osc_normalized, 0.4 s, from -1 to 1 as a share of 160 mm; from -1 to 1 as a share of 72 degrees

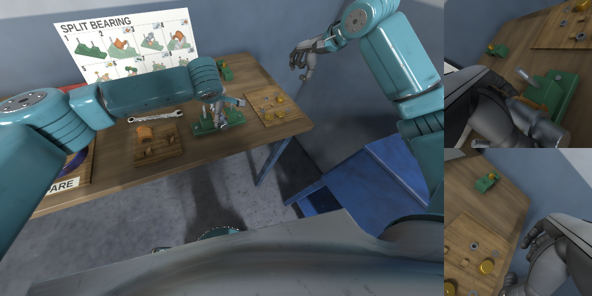R 587 -367 142, 0 0 -100, 100 3 0, 28, tips 16 17 107, 16 76 108, 6 44 74. L 541 -81 62, 0 1 -100, -95 31 0, 62, tips 14 6 124, 15 -98 126, 6 -44 67. Base. Camera 156 -14 447, 52 -11 -85, -20 -98 0

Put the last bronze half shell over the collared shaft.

[0.000, 0.000, 0.000, 0.000, 0.000, 0.000, 0.42, 0.000, 0.000, 0.000, 0.000, 0.000, 0.000, 0.000, 0.000, 0.000, 0.007, -0.001, 0.089, 0.000, 0.000, 0.000, -0.28, 0.003, -0.007, 0.000, 0.000, 0.000, 0.000, 0.000, 0.001, 0.030, 0.000, 0.000, 0.000]
